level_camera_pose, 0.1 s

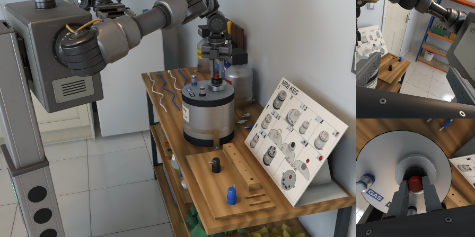R 124 567 1503, 0 100 0, 94 0 -34, 23. L -252 346 1614, 47 11 -87, -87 -7 -48, 110. Camera 833, -2 45 89, 100 5 0
R531642626500600500594500466023 L437587654547511413413493452110

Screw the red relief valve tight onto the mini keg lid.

R531642626499600500563500423018
